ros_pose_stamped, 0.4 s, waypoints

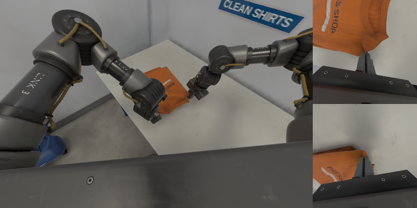R 493 -245 102, 19 9 -98, -87 -44 -21, 4. L 398 -20 103, 36 -16 -92, -86 -44 -26, 3. Base. Head -5 58. Camera 119 -6 645, 53 -5 -85, -9 -100 0
right_pose: {position: {x: 0.4927, y: -0.2447, z: 0.1022}, orientation: {x: -0.848, y: 0.520, z: -0.055, w: 0.089}}
right_gripper: {position: 0.0035}
left_pose: {position: {x: 0.3979, y: -0.0199, z: 0.1032}, orientation: {x: -0.825, y: 0.528, z: -0.199, w: 0.033}}
left_gripper: {position: 0.0027}
base: {forward: 0.0000, left: 0.0000, turn_left: 0.000}
head: {pan: -0.088, tilt: 1.013}

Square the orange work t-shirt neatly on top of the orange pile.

right_pose: {position: {x: 0.4926, y: -0.2467, z: 0.0922}, orientation: {x: -0.848, y: 0.520, z: -0.055, w: 0.088}}
right_gripper: {position: 0.0009}
left_pose: {position: {x: 0.3979, y: -0.0199, z: 0.0932}, orientation: {x: -0.826, y: 0.526, z: -0.199, w: 0.029}}
left_gripper: {position: 0.0011}
base: {forward: 0.0002, left: 0.0000, turn_left: -0.001}
